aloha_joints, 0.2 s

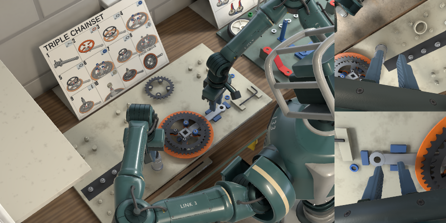R joints 113 18 -127 106 -75 57 68, 411 -64 59, 0 0 -100, -15 99 0, 26. L joints 130 64 -125 120 -74 84 1, 379 285 173, -1 0 -100, 75 66 -1, 25. Torso joints 365. Base. Camera -178 693 1347, 43 -39 -81, -71 -70 -4
[2.268, 1.119, -2.177, 2.092, -1.299, 1.469, 0.016, 0.23, 1.965, 0.307, -2.210, 1.846, -1.302, 1.001, 1.190, 0.24, 0.365, 0.000, 0.000, 0.000]

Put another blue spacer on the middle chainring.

[2.269, 1.117, -2.176, 2.091, -1.297, 1.471, 0.016, 0.23, 1.946, 0.437, -2.231, 1.881, -1.363, 1.017, 1.407, 0.24, 0.364, 0.000, 0.000, 0.000]
